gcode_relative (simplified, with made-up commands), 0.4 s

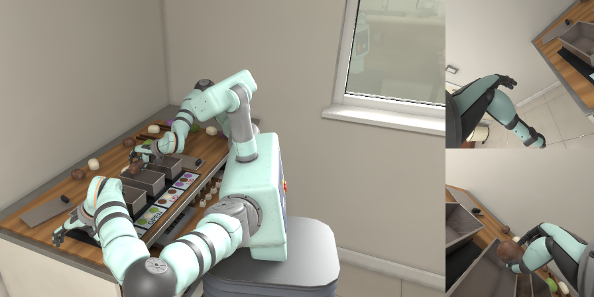R 499 -231 129, 42 -7 -91, 87 -26 42, 22, tips 12 14 104, 13 62 106, 5 37 56. L 463 268 184, 0 0 -100, -100 1 0, 81, tips 13 20 98, 17 -98 99, 3 -99 100. Base. Camera 2 943 849, 12 -87 -47, -99 -13 -1

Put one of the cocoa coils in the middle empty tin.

T1 G91 G1 X6.8 Y-2.3 Z-44.8 A0.2 B-0.1 C0.3 S7.4
